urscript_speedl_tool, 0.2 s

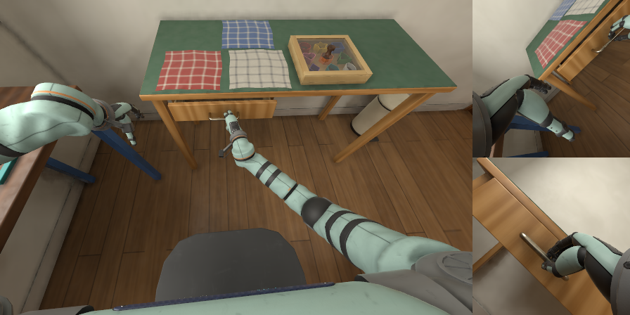R -26 543 450, -21 64 74, -17 -77 62, 2, tips 13 34 103, 18 50 104, 3 47 104. L -283 397 290, 0 100 -1, 8 -1 -100, 81, tips 13 10 103, 18 -89 104, 3 -90 105. Base. Head -5 50. Camera 1254, 2 89 45, 100 -2 0

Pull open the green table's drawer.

speedl(in_tool([0.018, -0.054, -0.066, 0.00, 0.00, 0.00]), a=5) # right
rq_move(255) # right
set_thumb([0.000, 0.000, 0.000]) # right
set_index([0.000, 0.000, 0.000]) # right
set_middle([0.000, 0.000, 0.000]) # right
speedl(in_tool([0.000, 0.000, 0.000, 0.00, 0.00, 0.00]), a=5) # left
rq_move(0) # left
set_thumb([0.000, 0.000, 0.000]) # left
set_index([0.000, 0.000, 0.000]) # left
set_middle([0.000, 0.000, 0.000]) # left
set_base([0.000, 0.000, 0.00])
set_head([0.00, 0.00])
